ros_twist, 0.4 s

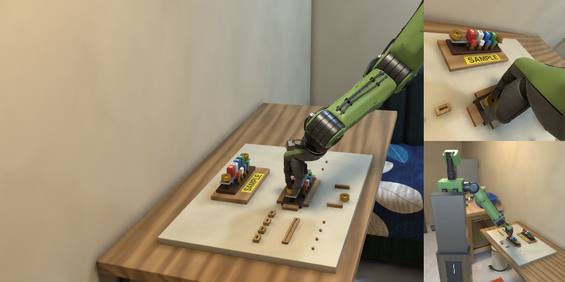R 275 -492 890, 6 -7 -100, -44 -90 4, 11, tips 17 29 124, 15 65 126, 7 45 64, -10 42 57. Base. Camera 1256 348 1491, -61 -71 -34, -75 66 -5

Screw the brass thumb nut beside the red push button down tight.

twist: {linear: {x: 0.005, y: -0.006, z: 0.000}, angular: {x: 0.06, y: 0.23, z: 1.96}}
gripper: {position: 0.017}
thumb: {thumb_x: -0.001, thumb_y: -0.008, thumb_z: 0.000}
index: {index_x: 0.000, index_y: 0.009, index_z: 0.001}
middle: {middle_x: 0.000, middle_y: 0.000, middle_z: 0.000}
ring: {ring_x: 0.000, ring_y: 0.000, ring_z: 0.000}
cmd_vel: {linear: {x: 0.000, y: 0.000}, angular: {z: 0.000}}
